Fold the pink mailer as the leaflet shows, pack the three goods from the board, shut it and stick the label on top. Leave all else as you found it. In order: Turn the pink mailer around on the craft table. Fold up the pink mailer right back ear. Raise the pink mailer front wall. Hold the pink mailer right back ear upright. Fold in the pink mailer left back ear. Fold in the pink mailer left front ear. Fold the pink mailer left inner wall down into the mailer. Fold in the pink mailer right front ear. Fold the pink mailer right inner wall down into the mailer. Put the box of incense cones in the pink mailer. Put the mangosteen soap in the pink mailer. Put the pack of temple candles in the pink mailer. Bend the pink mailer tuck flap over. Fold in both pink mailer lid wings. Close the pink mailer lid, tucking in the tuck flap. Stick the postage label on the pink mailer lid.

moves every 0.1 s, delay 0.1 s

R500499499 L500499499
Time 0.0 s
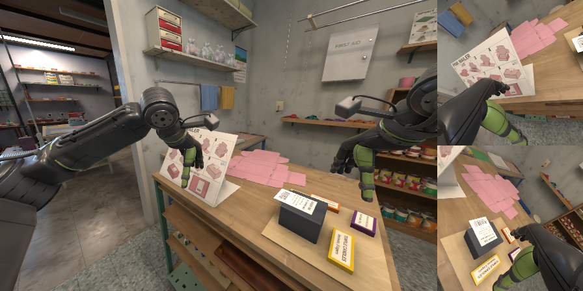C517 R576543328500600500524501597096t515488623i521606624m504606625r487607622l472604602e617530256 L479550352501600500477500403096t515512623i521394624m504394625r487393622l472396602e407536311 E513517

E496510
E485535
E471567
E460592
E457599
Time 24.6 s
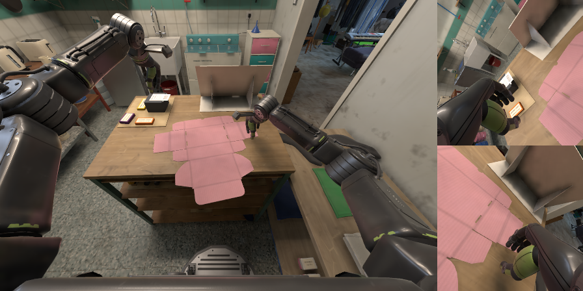C548 R539623383511599490489511599031t515523624i521570625m504570625r488571622l473573609e585581304 L430574401479597492494490401032t515477624i521430625m504429625r488429622l472426609e414538310 E500548

R500502499 L499547504i500498501e502521503
R500501499 L499550501
R500501498t500499500 L499550499m500499500
R500500499 L500551498
R501501499 L501552498t500501500
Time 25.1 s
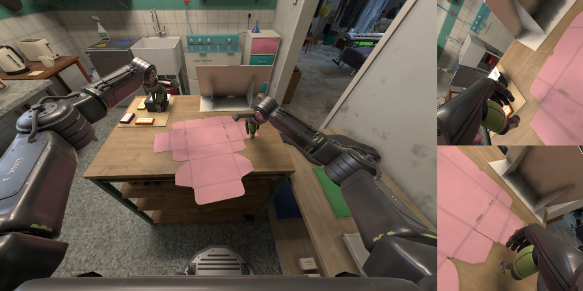C548 R539625382511599490489511599031t515524624i521570626m504570625r488571622l473573609e585581304 L429603404477597491493489401030t515476624i521430626m504431625r488429622l472428609e414551312 E500548

R501501499 L501552499
R501501499 L501548499
R500500499 L501528498
L501508498
hold
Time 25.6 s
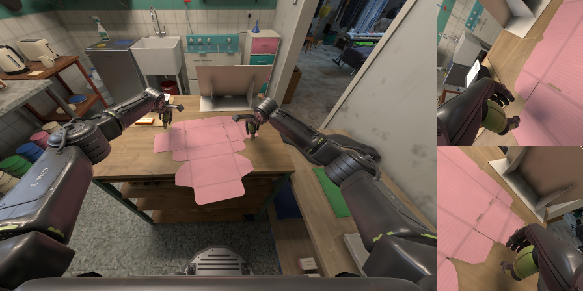C548 R539626383511599490489511599031t515524624i521570626m504570625r488571622l473573609e585582304 L429626404477597491493489401031t515476624i521430626m504430625r488429622l472428609e417564312 E500548

hold
L500498498
hold
L500498498
L501497497
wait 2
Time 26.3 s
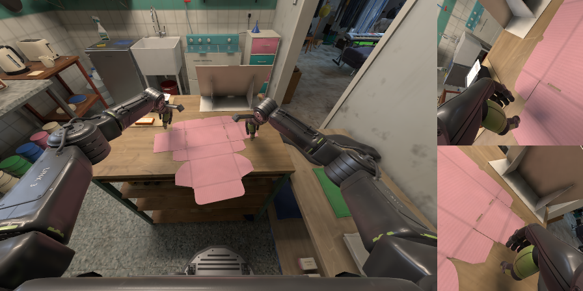C548 R539626383511599490489511599031t515524624i521570626m504570625r488571622l473573609e585582304 L429626404477597491493490401031t515476624i521430626m504430625r488429622l472428609e417564312 E500548

L500498498
hold
R500503499 L499503498
R498514498 L497514497
R496522498 L496522496
R497521498 L496521497
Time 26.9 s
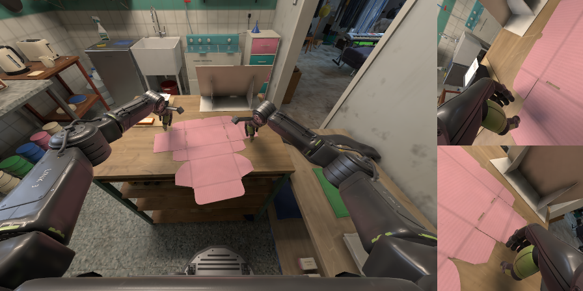C548 R538630382511599490489511599031t515524624i521570626m504570625r488571622l473573609e584583304 L428630404477597491493490401031t515476624i521430626m504430625r488429622l472428609e417565312 E500548

R499515499501500499500 L498515498
R500508498 L500507497
L500501498
R501500498 L499499498
L500500498
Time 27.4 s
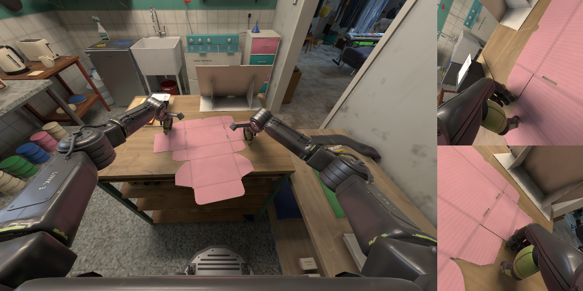C548 R538636382512599491489510599031t515524624i521570626m504570625r488571622l473573609e583586303 L427636404477597492493490401031t515476624i521430626m504430625r488429622l472428609e418569311 E500548

R500500499 L500500498
R500500499
L500500497i500499500
hold
hold
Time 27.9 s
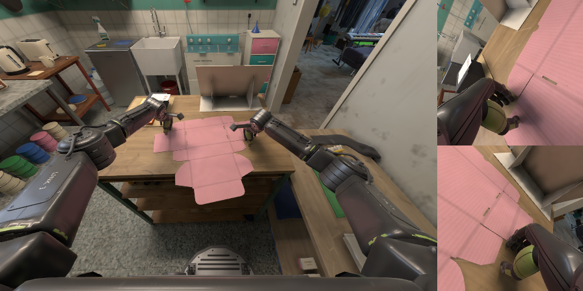C548 R538637382512599491489510599031t515524624i521570626m504570625r488571622l473573609e583586303 L427636404477597492493490401031t515476624i521430626m504430625r488429622l472428609e418569311 E500548

R500501499
R500503499
R500504499
hold
Ri500502500
R500503498499500500500
Ri500503501 Li501500499
R497501500i501503501 L503500496499499501500
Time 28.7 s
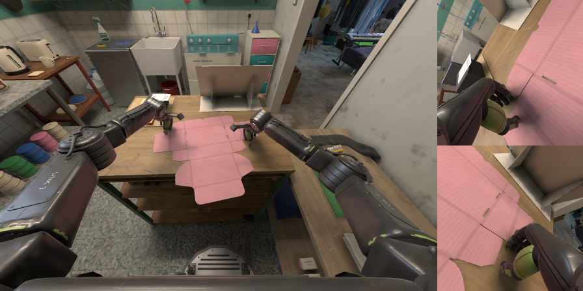C548 R538637383512599492489510599030t515524624i521568625m504570625r488571622l473573609e583587303 L427636404477597492493490401031t515476624i521430626m504430625r488429622l472428609e418569312 E500548

R494499503499500501500i501504501 L506500492499500501500
R494499505 L504500481499503501500
R497500506 L497500468499506501500i500500501
R497500506i500505501 L494500459499508501500
R497500507 L494501455499509501500i500502501
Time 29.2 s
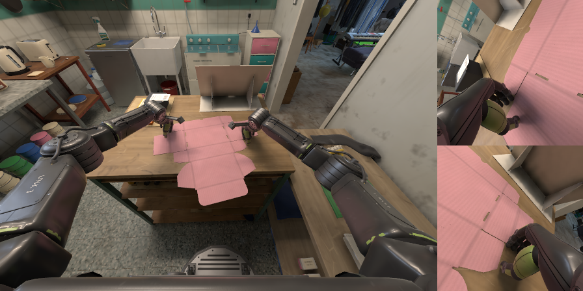C548 R536637385510599491489510599030t515524624i521568625m504570625r488571622l473573609e580586304 L428636396475596492489489401032t515476624i521429625m504430625r488429622l472428609e408569307 E500548

R496500508 L496501451499510501500e460495472
R494500509 L498501447498512501500e463493471
R491500510 L500501442498513501500i500501500
R488500510 L502501439498513502500
R485500509i501504501 L505501437498513502500
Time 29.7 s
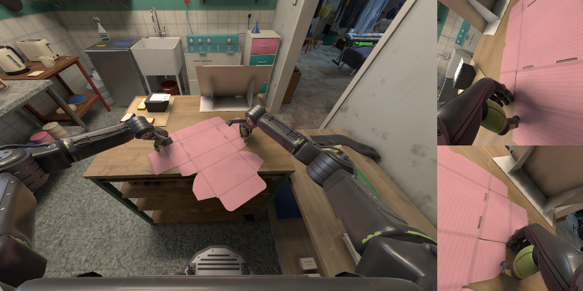C548 R533637390510599491489511599031t515524624i521570625m504570625r488571622l473573609e574585307 L426636370472596497470488405031t515476624i521430626m504430625r488429622l472428609e386566291 E500548

R483500508 L508501437498514502500
R480500507 L510501440499514502500
R478500505 L513501444499513502500e485493476
R478500503i500502500 L514502449498512502500e490495482
R479500502 L515504455498511502500
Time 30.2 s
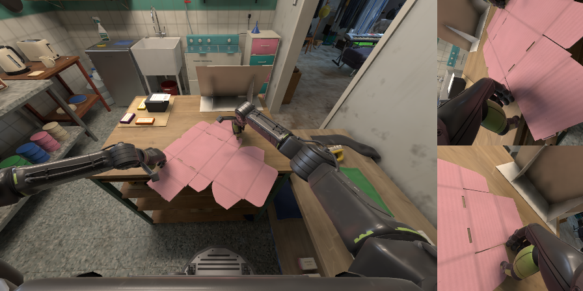C548 R524637395511599491489511599032t515524624i521571626m504570625r488571622l473573609e562582311 L430636342469595504450487415030t515476624i521431625m504430625r488429622l472428609e374564274 E500548

R480500501 L514504461499510501500i500499500
R481500500i500501500 L514501467500509501500
R484500498 L513499473500507501500i500499500
R487500498 L511499478499506501500
R493500498i501500500 L507499487
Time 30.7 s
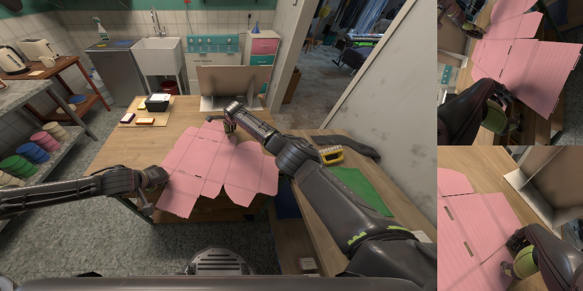C548 R512637396511599491489511599032t515524624i521571626m504570625r488571622l473573609e552580312 L438637320467594510434485426031t515476624i521431625m504430625r488429622l472428609e371564268 E500548

hold
hold
Ri500499500
hold
hold
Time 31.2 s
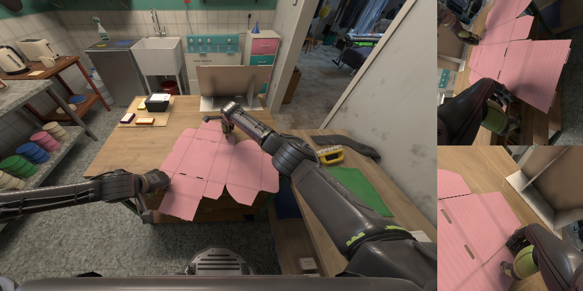C548 R510637396511599491489510599032t515524624i521571625m504570625r488571622l473573609e550580312 L439637316467594510432484428031t515476624i521430625m504430625r488429622l472428609e371565267 E500548

hold
Ri500499500 L502500500
hold
L501499499
hold
Ri500499500
R501494497 L502493502
R500483494501498500500 L504483506
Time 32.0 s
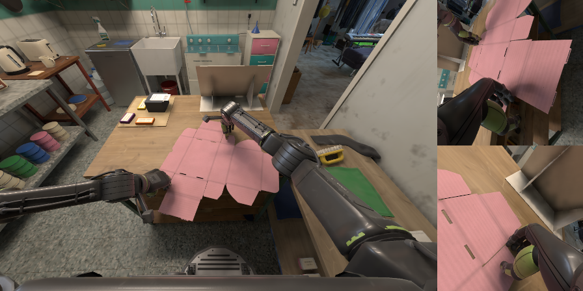C548 R510637396511599491489510599031t515524624i521570625m504570625r488571622l473573609e550580312 L439637317467594509432483428031t515476624i521430625m504430625r488429622l472428609e371565268 E500548

R498479489503493502500 L508480518501498500500
R495486480505487503500e532509495 L514486534501496499500
R492493474507483504500 L518493545500494498500e520502537
R491495473507481505500 L520494549500494498500e523502538
R491495472507481505500 L519494549501494499500e525503536
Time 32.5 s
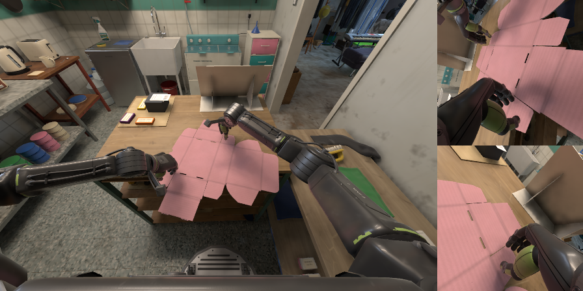C548 R506630387507600502468501595031t515524624i521570625m504570625r488571622l473573609e564584310 L446630334468595508437485424031t515476624i521430625m504430625r488429622l472428609e376564278 E500548

R490495472507481505500 L519494548502494499500e526503533
R490495472507481505500 L519494548502494498500e528502531
R491494473507482504500 L519494549501494498500
R491495473506482504500 L519495548501494498500
R491495473507482505500 L519495548501494498500
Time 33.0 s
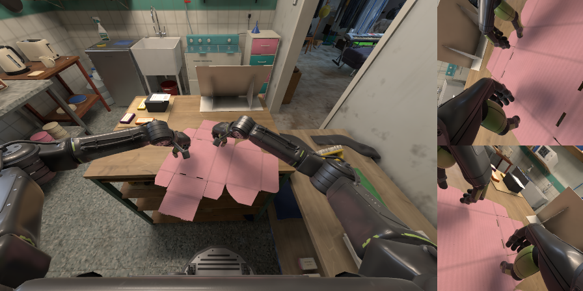C548 R500628373496599516438485577031t515524624i521570625m504570625r488571622l473573609e578590303 L456628361471595505446488417031t515476624i521430625m504430625r488429622l472428609e391566297 E500548

R491496473507482505500 L519494548502494499500
R490496475506482504500 L520494547502494499500
R489495478506484504500 L521495543502494498500e541497522
R488495481506486504500 L523496537501494498500e543497519
R487497485505487504500 L527496531501495499500
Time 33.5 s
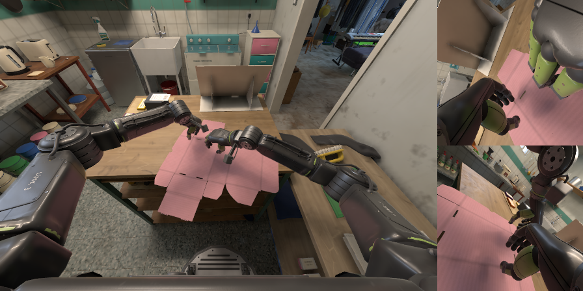C548 R494626361482595524420472553031t515524624i521570625m504570625r488571622l473573609e586591298 L465626384473596503455490411031t515476624i521430625m504430625r488429622l472428609e412566310 E500548

R486497489504489503500 L531497525502496499500
R485497493503491502500 L534499517502496499500
R483498496502492502500 L537499510501497499500
R482498500502494501500 L539500505501497499500
R481498501502496501500 L541500502501497499500
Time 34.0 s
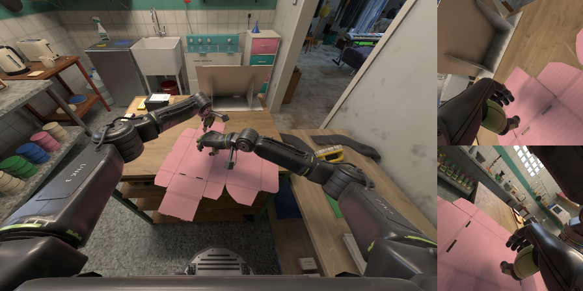C548 R484625357472592526412464532031t515524624i521570625m504570625r488571622l473573609e585591299 L485625397475597501463492408031t515476624i521430625m504430625r488429622l472428609e436566316 E500548

R481499502502496501500 L541500501501497499500
R481499503502496501500 L542500501501497499500
R485498503501497501500 L532500500501498500500
L514499499
L501498499
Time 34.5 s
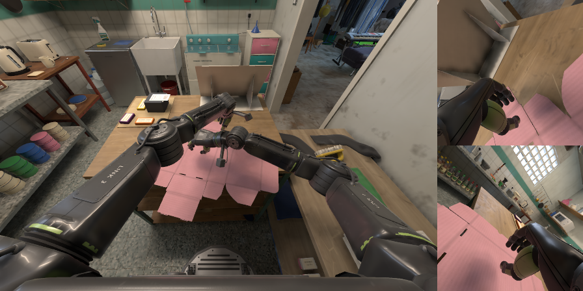C548 R475624359469591527411462525031t515524624i521570625m504570625r488571622l473573609e577590303 L505626398476597501467493406031t515476624i521430625m504430625r488429622l472428609e463566314 E500548

hold
hold
hold
R499501499 L499500497
R498511499 L497510498
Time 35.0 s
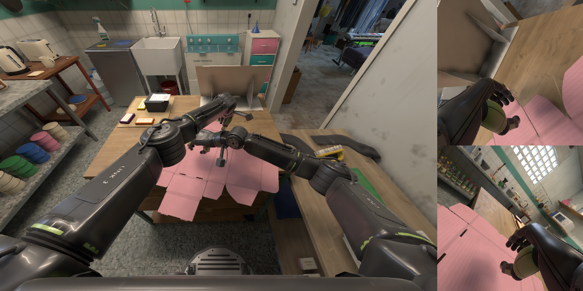C548 R475624359469591527411462525031t515524624i521570625m504570625r488571622l473573609e577590303 L505626399476597501467493406031t515476624i521430625m504430625r488429622l472428609e465566313 E500548

R497521499 L495520500500499499500
R497522500 L496521500
R498517500 L497516497
R499509499 L498507496
L498501497
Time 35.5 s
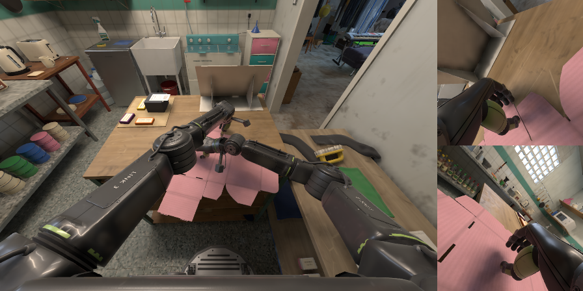C548 R474634359469591526411462525031t515524624i521570625m504570625r488571622l473573609e574594301 L504635399477597501468493406031t515476624i521430625m504430625r488429622l472428609e472569310 E500548

R498499498501500499500
R499499498
hold
hold
R499501499
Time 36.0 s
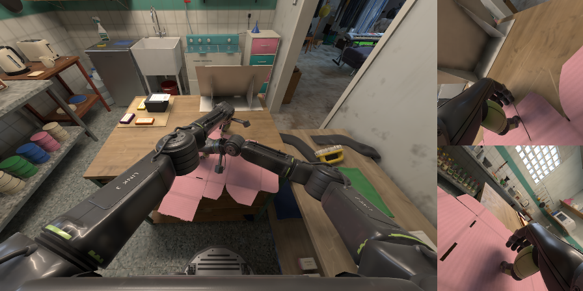C548 R474635359469591527411463525031t515524624i521570625m504570625r488571622l473573609e574594301 L504636399477597501468493406031t515476624i521430625m504430625r488429622l472428609e474569309 E500548

R499503499
R499503499
R499503499
R499503499
hold
Rt500498501
hold
Rt500497501 L498500497
L498503497
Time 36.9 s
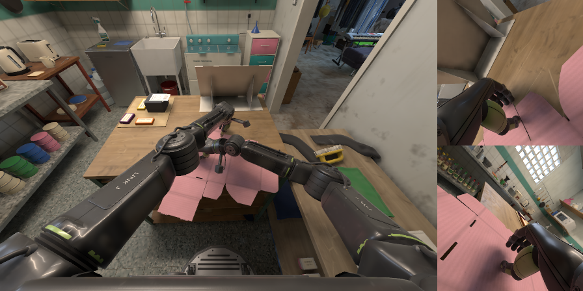C548 R474635359469591527411463525030t515525624i521570625m504570625r488571622l473573609e574594302 L504635399477597501468493406031t515476624i521430625m504430625r488429622l472428609e474569310 E500548

L497503497
hold
Rt500496500 L498500497
hold
hold
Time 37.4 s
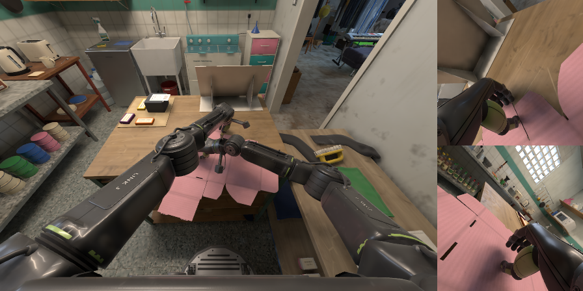C548 R474635359469591527411463525030t515525624i521570625m504570625r488571622l473573609e574594302 L504637399477597501468493406031t515476624i521430625m504430625r488429622l472428609e473570310 E500548

R499504499499500500500t500496501 L495500498e487503505
R500504499 L490500497e471505510
L481500500
R499504499t501495501 L473500504
Rt500494501 L470500507500498501500
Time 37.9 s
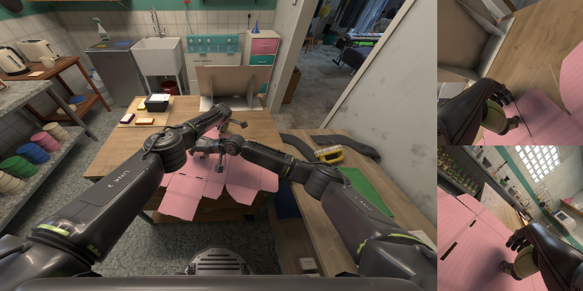C548 R474635359469591526411463525029t515526624i521570625m504570625r488571622l473573609e574594302 L501636400477597501468494406031t515476624i521430625m504430625r488429622l472428609e464571313 E500548

Rt500492501 L470501507500497501500
L469501507499496500500
Rt499490502 L466501506499496500500
Rt498490502 L463501503500496501500
Rt498489502 L459501501500495501500
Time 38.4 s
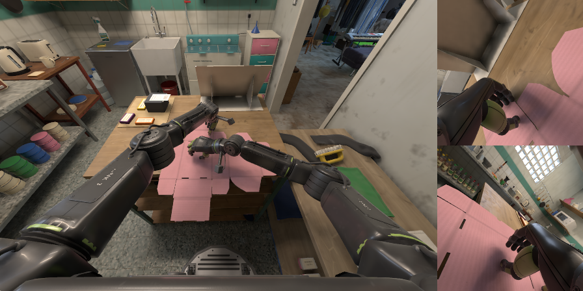C548 R474635359469591526411462525028t516527624i521570625m504570625r488571622l473573609e574594302 L487636404477597500472493404031t515476624i521431625m504430625r488429622l472428609e455571315 E500548

L456501498499495500500i500499500
Rt497488501 L454501495499495500500
Rt497488501 L453501490500494500500e454499498
Rt497488501 L453501486499494501500
Rt497488501 L454501481499494501500i499503500
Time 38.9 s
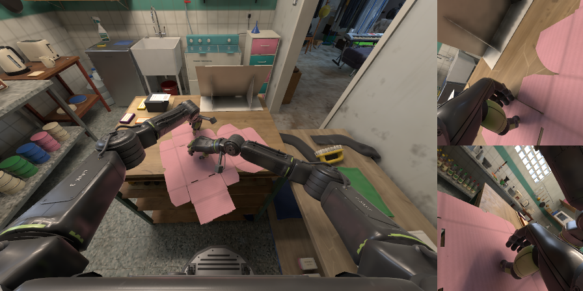C548 R474635359469591526411462525029t516526624i521570625m504570625r488571622l473573609e574594302 L464636403477597499480494402032t515476624i522428625m504430625r488429622l472428609e433572315 E500548

Rt497488501 L457502477499494500500
L459502473499494500500i499505500
L462502471499495501500
Rt496489500 L467502468499495501500i500506500
Rt496489500 L471502467499495500500i500506499
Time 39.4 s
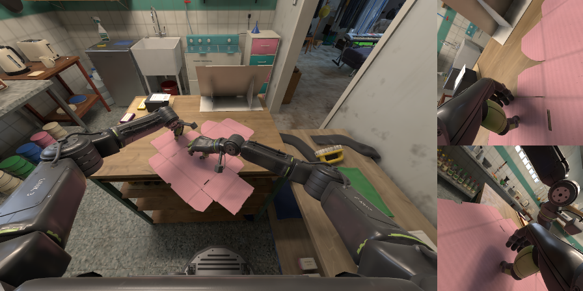C548 R474634359469591526411462525031t516524625i521570625m504570625r488571622l473573609e574594302 L442636391477597497490494401032t515476624i521427626m504430625r488429622l472428609e408572307 E500548

L476502467498495500500e471496481
L480502468498495501500i499506499
L484502470499496501500i499506499
Rt498492501 L487502471499496500500
Rt498493501 L490502473
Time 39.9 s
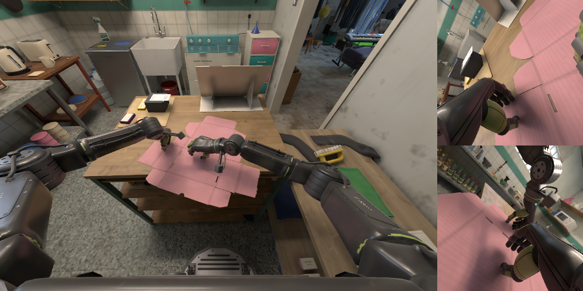C548 R474635359469591526411463526033t514521624i521570625m504570625r488571622l473573609e574594302 L431636375477597495498495400031t515476624i521430626m504430625r488429622l472428609e392570296 E500548

L492502475498498500500i500505499
L493502477
Rt499494501 L495502480499500501500
L497502487
Rt500494502
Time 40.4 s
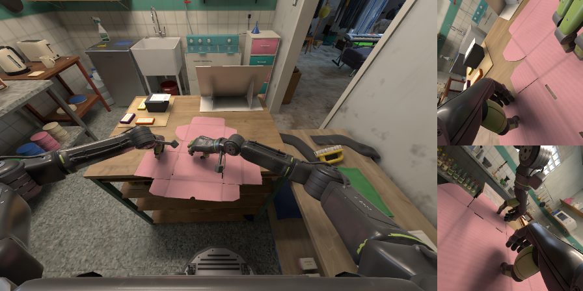C548 R474635359469591526411463526033t514522624i521570625m504570625r488571622l473573609e574594302 L427636363478597494500494400031t515476624i521430626m504430625r488429622l472428609e384570288 E500548

Rt500494502
Rt500495501
Rt500495501 L500502497
L499502493
L499502489
L500502486i500505498
